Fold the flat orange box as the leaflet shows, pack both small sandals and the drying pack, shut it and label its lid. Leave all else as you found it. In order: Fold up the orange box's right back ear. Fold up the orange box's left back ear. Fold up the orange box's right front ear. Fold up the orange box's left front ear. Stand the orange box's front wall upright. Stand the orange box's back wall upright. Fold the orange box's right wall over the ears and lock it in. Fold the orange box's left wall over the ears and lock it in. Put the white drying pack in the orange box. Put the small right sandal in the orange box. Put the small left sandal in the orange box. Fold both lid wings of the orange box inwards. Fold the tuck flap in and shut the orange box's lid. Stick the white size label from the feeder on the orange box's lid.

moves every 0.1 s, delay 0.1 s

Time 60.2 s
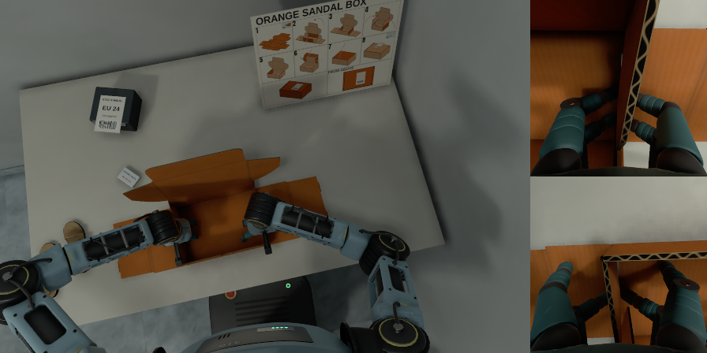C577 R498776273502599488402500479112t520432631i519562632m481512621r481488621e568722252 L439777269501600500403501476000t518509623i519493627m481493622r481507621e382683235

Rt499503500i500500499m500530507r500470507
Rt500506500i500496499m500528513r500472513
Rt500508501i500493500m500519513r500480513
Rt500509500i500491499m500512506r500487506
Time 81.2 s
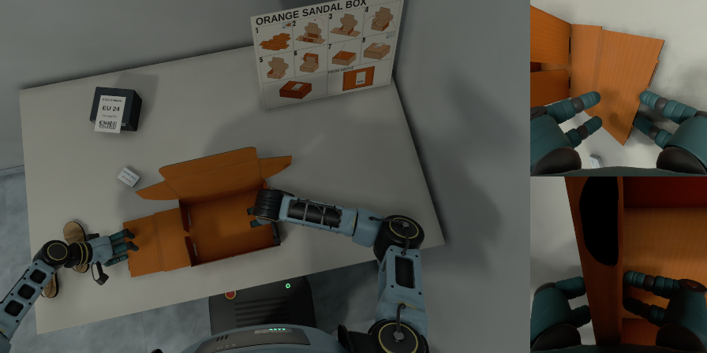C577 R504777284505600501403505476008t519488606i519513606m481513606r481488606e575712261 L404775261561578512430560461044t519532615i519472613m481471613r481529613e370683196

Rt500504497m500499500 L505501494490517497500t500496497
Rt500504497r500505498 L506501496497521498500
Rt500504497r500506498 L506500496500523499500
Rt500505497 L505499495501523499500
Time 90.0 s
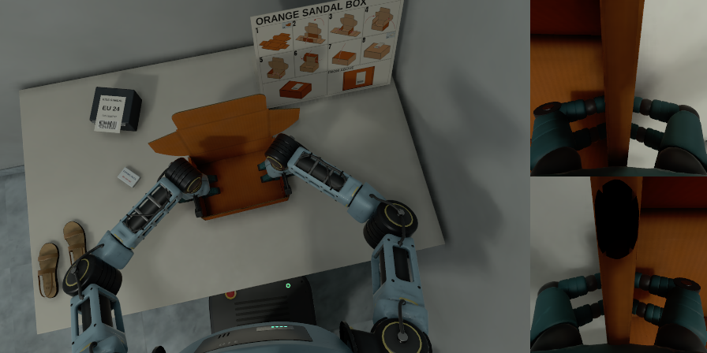C577 R510776316501600500403501476003t519491606i519509607m481509607r481490606e568706267 L451776300500600500403500475003t519509605i519490605m481490605r481509605e406712239

L501500499500500501500
R500500499t500507495i500488489m500488489r500513490 L501501500t500492491i500507497m500507496r500489489
Rt500502499i500497498m500497498r500503498 L501504500499500504500t500498498i500502499m500502499r500497498
Rt500499500i500502500m500502500r500498500 L502507500499501505500t500501500i500498500m500498500r500502500
Rt500497500i500503500m500503500r500497500 L502510500498501506500t500503500i500496500m500496500r500503500
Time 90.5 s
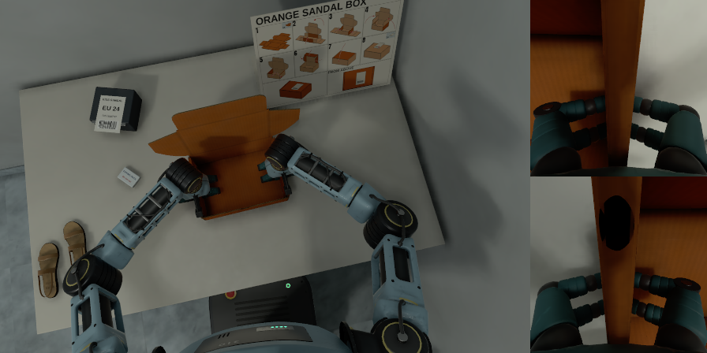C577 R510776316501600500403501476004t519490606i519510607m481510607r481490606e568706267 L451776300499600500403499475004t519509605i519490605m481489605r481509605e406712239

Rt500494500i500507500m500507500r500494500 L501513500498500505500t500507501i500493502m500493502r500507501
Rt500487501i500513500m500514500r500488501 L501512500499500504500t500513502i500487504m500487504r500513503
R500494500t500486501i500512501m500511501r500486501 L500512499499500504500t500512502i500490503m500490503r500514503
R500477501t500492502i500508501r500491502 L500512499498500504500t500507502i500493503r500509503
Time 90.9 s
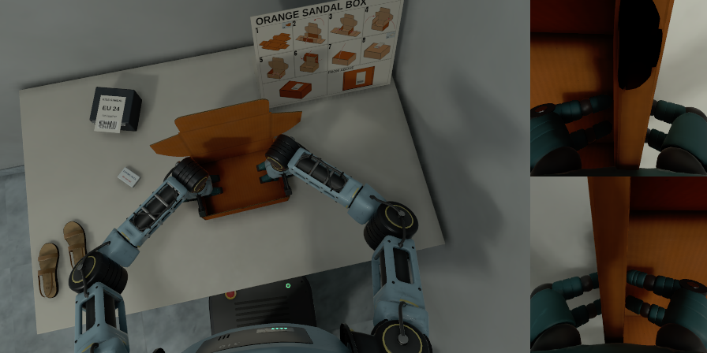C577 R510776315500600500403500475017t519483607i519517608m481516608r481483607e568706267 L451777301494600499403494476018t519517607i519483606m481483606r481516606e409712241

R501459500t500498501i500503501r500497501 L500512498498500504500m500498501
R504449497t500500501 L500512498498500505500m500499501r500500501
R510448493
R517451486
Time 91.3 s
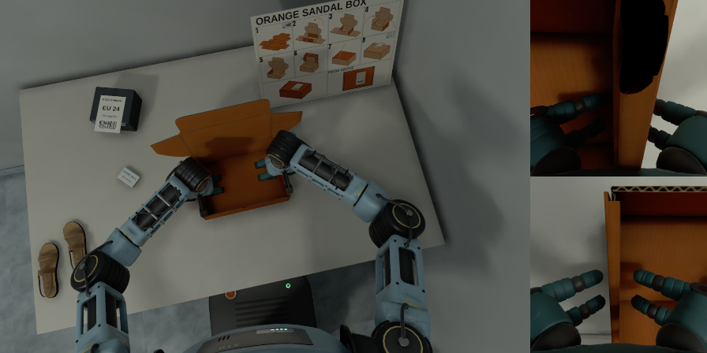C577 R510764315500600501403500475032t519476609i519524609m481523609r481475609e571702269 L451777301491600499403491476032t519524609i519477609m481476608r481524609e410712242

R521459482 L500505499
R516475486 L500485498499500501500
R508489494 L500463498500500498500
L499444495501500496500e480484501
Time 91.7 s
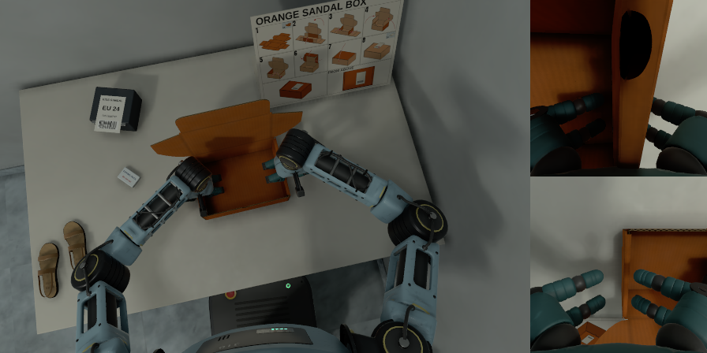C577 R516750310500600501403500475032t519476609i519524609m481523609r481476609e580699267 L451776301491600498403490476032t519524609i519476609m481476609r481524609e410712242

L496437488501500495500
L494440477501500494500
L493450472501500495500
L494469479
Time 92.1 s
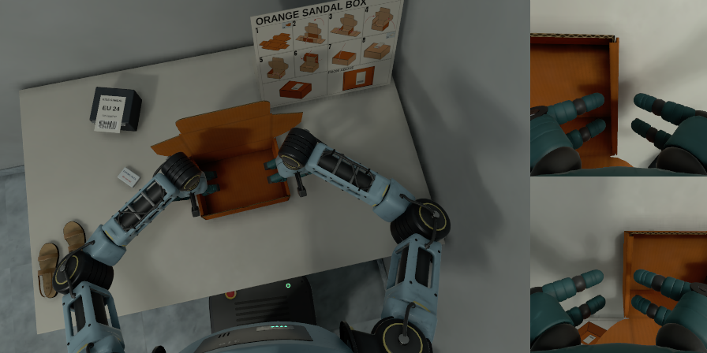C577 R517749310500600500403500475032t519476609i519524609m481523609r481476609e581698267 L450756298497600500403497476032t519524609i519476609m481476609r481524609e401707240

hold
hold
L500499499
hold
